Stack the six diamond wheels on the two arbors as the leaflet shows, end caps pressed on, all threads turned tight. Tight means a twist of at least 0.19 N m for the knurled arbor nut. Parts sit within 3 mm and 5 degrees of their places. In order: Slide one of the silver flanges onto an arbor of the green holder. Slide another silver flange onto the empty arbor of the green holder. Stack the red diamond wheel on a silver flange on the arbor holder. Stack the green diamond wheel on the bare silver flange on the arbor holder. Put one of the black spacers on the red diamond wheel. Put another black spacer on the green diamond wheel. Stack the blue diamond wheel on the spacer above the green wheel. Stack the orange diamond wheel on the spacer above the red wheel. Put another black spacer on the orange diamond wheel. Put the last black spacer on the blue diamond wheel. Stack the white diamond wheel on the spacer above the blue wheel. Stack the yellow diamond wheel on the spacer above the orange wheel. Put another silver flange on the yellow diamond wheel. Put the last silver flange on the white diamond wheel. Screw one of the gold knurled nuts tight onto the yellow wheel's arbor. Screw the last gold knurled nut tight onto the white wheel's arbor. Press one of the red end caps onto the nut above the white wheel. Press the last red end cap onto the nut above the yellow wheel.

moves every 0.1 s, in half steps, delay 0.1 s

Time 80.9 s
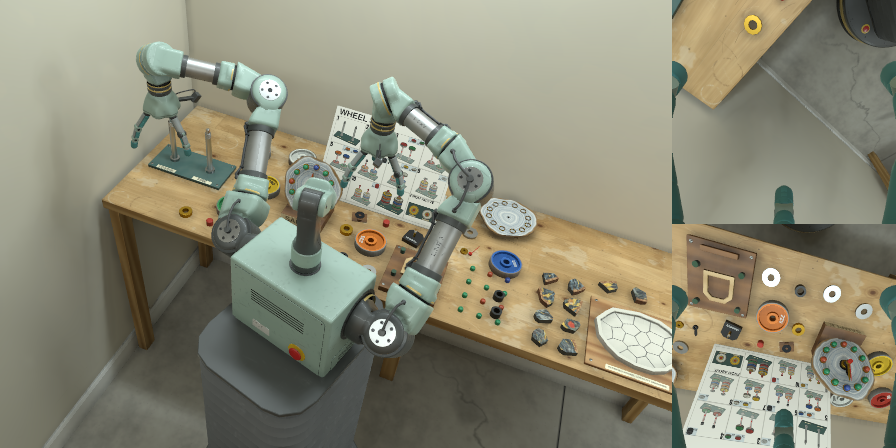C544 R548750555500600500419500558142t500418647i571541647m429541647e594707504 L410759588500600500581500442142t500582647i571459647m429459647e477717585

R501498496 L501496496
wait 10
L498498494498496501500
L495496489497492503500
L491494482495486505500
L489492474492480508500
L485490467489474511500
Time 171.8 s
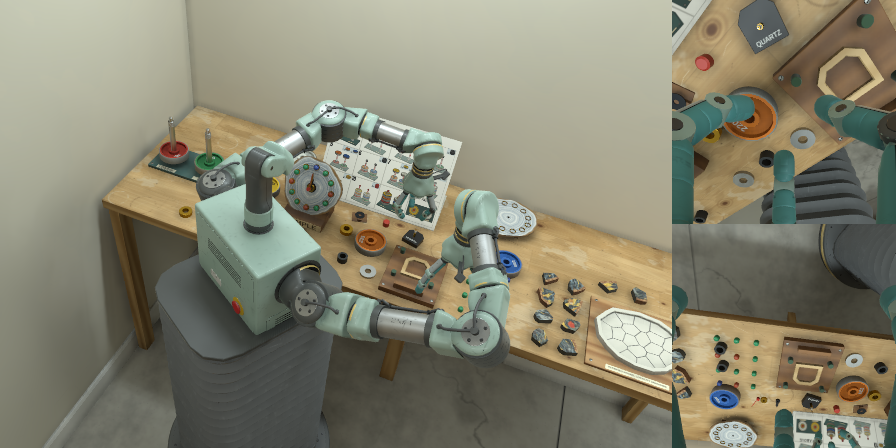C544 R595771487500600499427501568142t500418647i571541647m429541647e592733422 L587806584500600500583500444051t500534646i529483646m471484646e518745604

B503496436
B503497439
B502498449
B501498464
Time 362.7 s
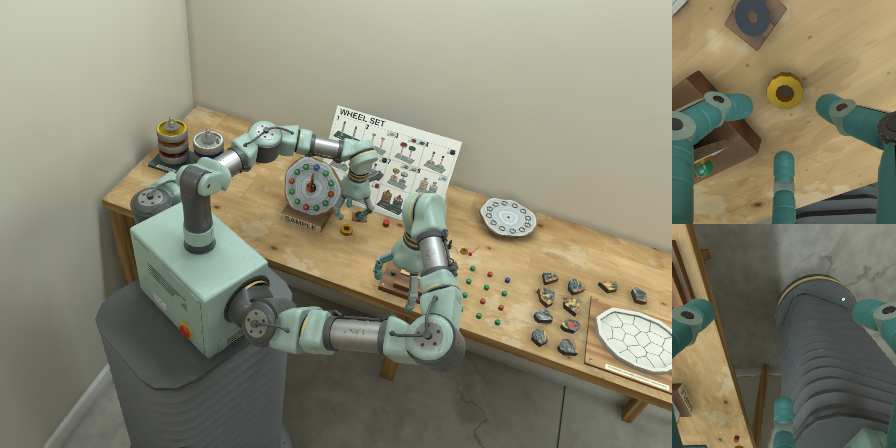C544 R567771485499600500419500441110t500437647i554531647m446531647e569731417 L542829603497600505590504457054t500535647i530483647m470483647e474759594

L496550500499512498500
L496528500
L496512500
hold
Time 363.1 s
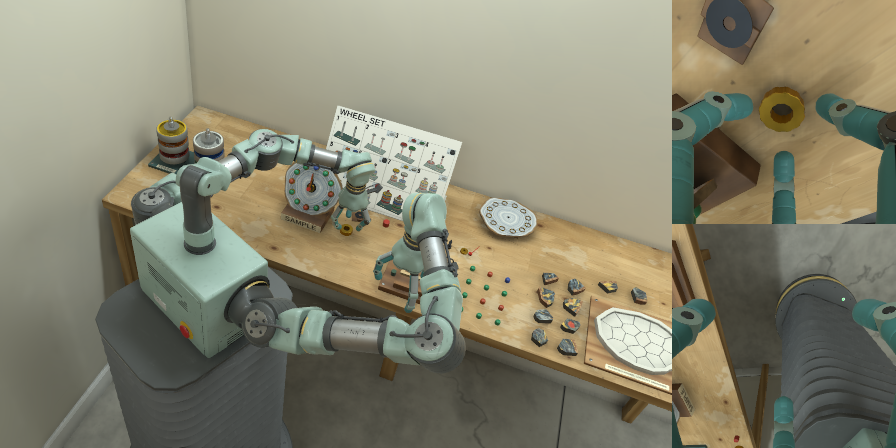C544 R567771485499600500419500441110t500437647i554531647m446531647e569731417 L542838603498600504587504451054t500535647i530483647m470483647e474766594

hold
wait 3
L495498502
hold
hold
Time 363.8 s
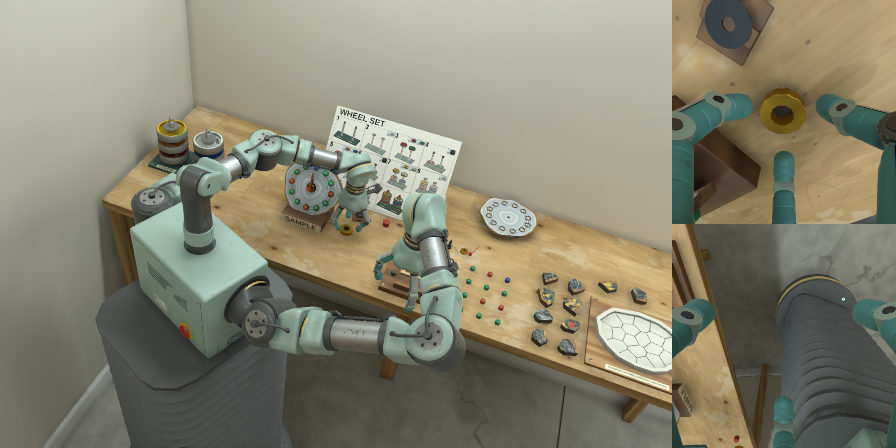C544 R567771485499600500419500441110t500437647i554531647m446531647e569731417 L542839603498600504587504450054t500535647i530483647m470483647e473767594

L494496501
hold
hold
hold
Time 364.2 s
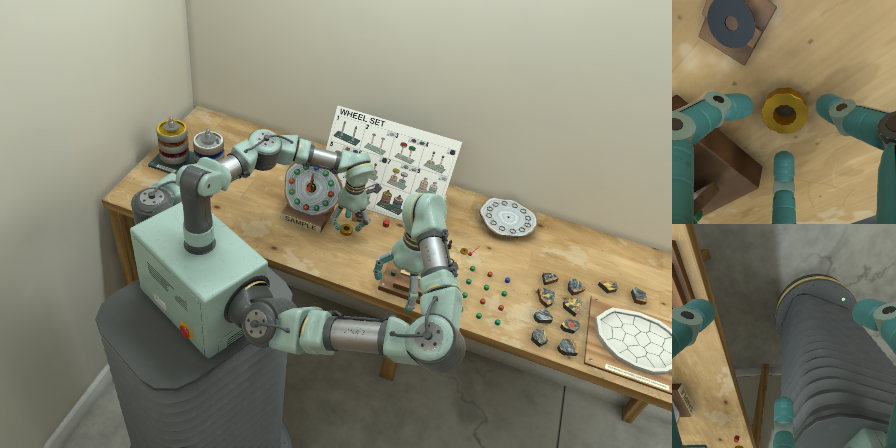C544 R567771485499600500419500441110t500437647i554531647m446531647e569731417 L542839603498600504587504450054t500535647i530483647m470483647e473767594

L497498499
L496502500
L495508498502500499500
L492510497
L492512497
L495512498
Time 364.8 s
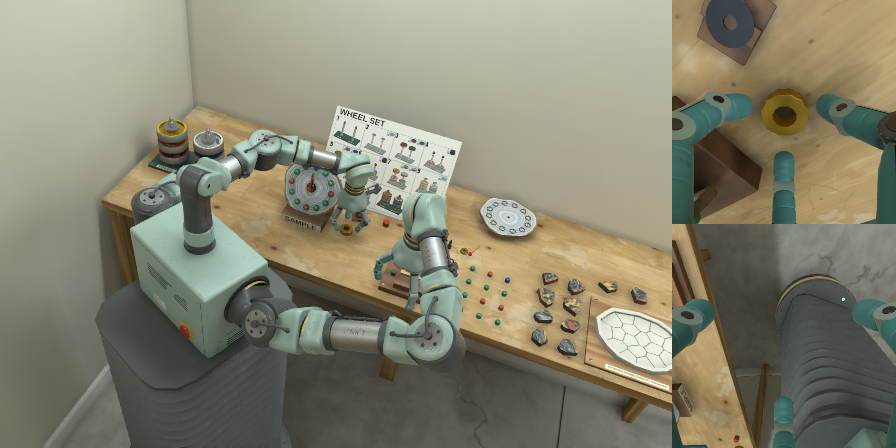C544 R567771485499600500419500441110t500437647i554531647m446531647e569731417 L542840603498600505587504451054t500535647i530483647m470483647e473767595

L495514498
L497514499
L497514499
L497512499
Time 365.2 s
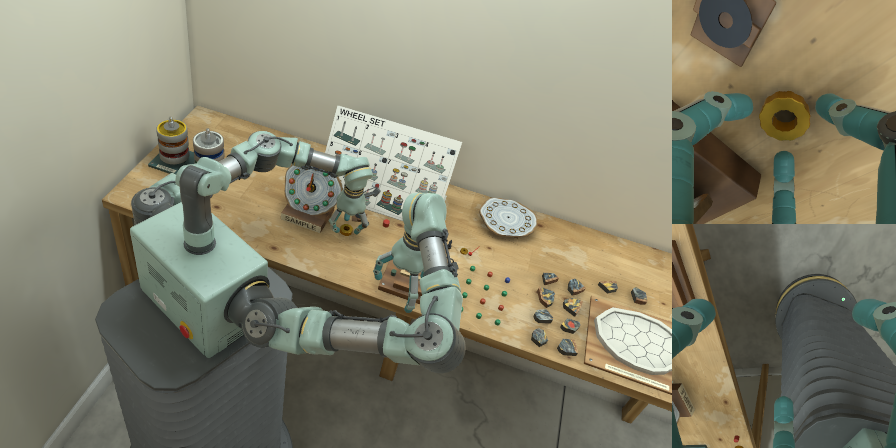C544 R567771485499600500419500441110t500437647i554531647m446531647e569731417 L541843603498600505587504451054t500535647i530483647m470483647e473769595

L496512500
L496508500
hold
hold
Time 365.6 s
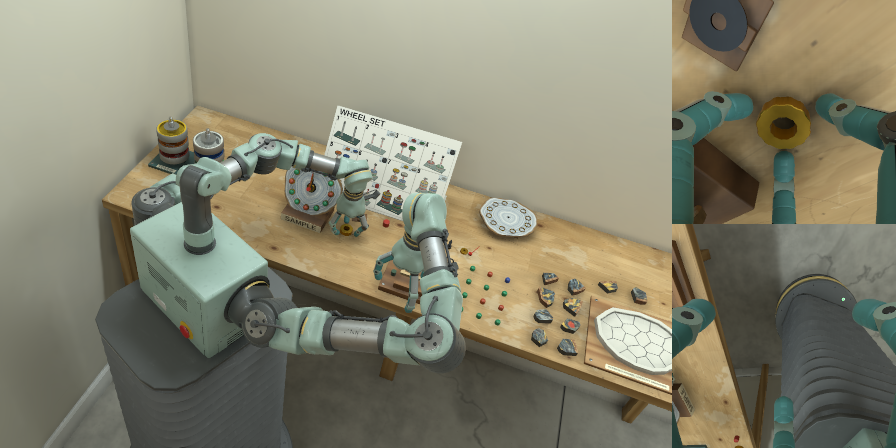C544 R567771485499600500419500441110t500437647i554531647m446531647e569731417 L541845603498600505587504450054t500535647i530483647m470483647e473770595

L496500500t500494500i495503500m505503500
Lt500490500i492504500m508504500
Lt500495498i494503498m506503498
Lt500490497i487507495m512507496
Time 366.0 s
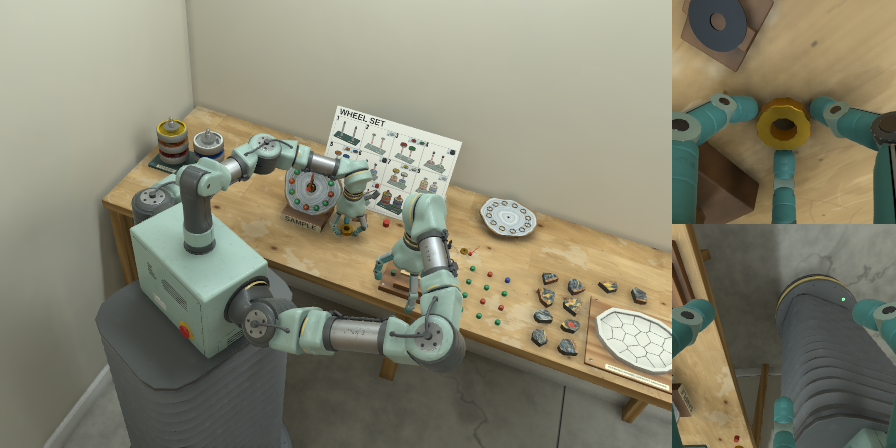C544 R567771485499600500419500441110t500437647i554531647m446531647e569731417 L541845603499600505587504451043t500529647i525485647m475485647e473771595

Lt500486495i482510492m517510493
hold
hold
hold
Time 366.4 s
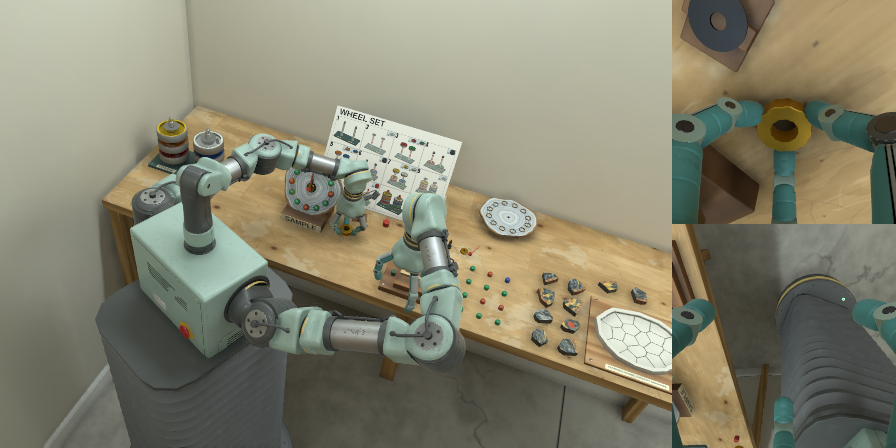C544 R567771485499600500419500441110t500437647i554531647m446531647e569731417 L541845603498600505587504451035t500526646i522487645m478487646e473771595

L497494499t500491497i489508495m512506495
L497484499t500493497i490507496m511505496e505500496
L497466499e505490498
L497444499500496500500t500492497e504476498
L497422499500492500500
